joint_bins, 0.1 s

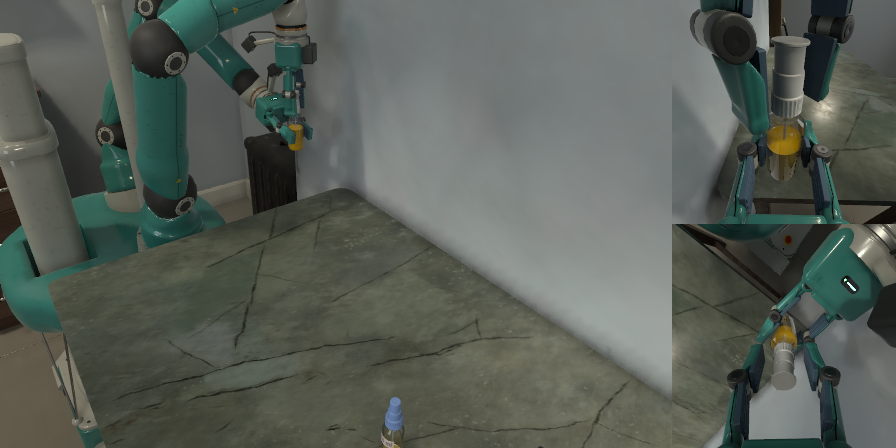R joints -14 -7 94 -20 98 -120, 329 -270 221, 0 0 -100, 75 66 0, 43. L joints -47 31 115 111 38 38, 328 -282 162, 0 -98 -21, -100 0 1, 31. Torso joints 297. Camera -212 -1211 595, 48 70 -52, 82 -57 0

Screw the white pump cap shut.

128 128 128 128 128 127 33 128 128 128 128 128 128 57 128
